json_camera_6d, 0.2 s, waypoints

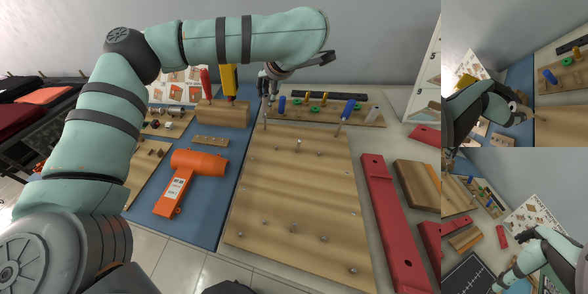R 479 -4 126, 16 67 73, 26 -74 62, 81, tips 13 -10 103, 18 89 104, 3 90 105. L 132 -133 471, 12 67 74, 34 67 -66, 15, tips 13 -24 105, 20 -51 105, 6 -53 106. Base. Head 36 35. Camera 1249, -16 -67 -72
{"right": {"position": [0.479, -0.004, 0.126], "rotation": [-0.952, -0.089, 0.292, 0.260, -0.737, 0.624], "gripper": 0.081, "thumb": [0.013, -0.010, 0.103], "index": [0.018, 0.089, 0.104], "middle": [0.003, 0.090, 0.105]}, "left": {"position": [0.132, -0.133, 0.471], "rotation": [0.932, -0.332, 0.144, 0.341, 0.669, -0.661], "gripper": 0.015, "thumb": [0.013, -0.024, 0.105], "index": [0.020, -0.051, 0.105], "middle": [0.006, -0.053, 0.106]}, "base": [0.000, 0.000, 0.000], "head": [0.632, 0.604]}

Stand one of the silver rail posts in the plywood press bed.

{"right": {"position": [0.479, -0.004, 0.126], "rotation": [-0.952, -0.088, 0.292, 0.260, -0.737, 0.624], "gripper": 0.081, "thumb": [0.013, -0.010, 0.103], "index": [0.018, 0.089, 0.104], "middle": [0.003, 0.090, 0.105]}, "left": {"position": [0.132, -0.132, 0.475], "rotation": [0.935, -0.319, 0.157, 0.337, 0.654, -0.677], "gripper": 0.000, "thumb": [0.013, -0.037, 0.101], "index": [0.019, -0.046, 0.104], "middle": [0.005, -0.045, 0.103]}, "base": [0.000, 0.000, 0.000], "head": [0.632, 0.604]}
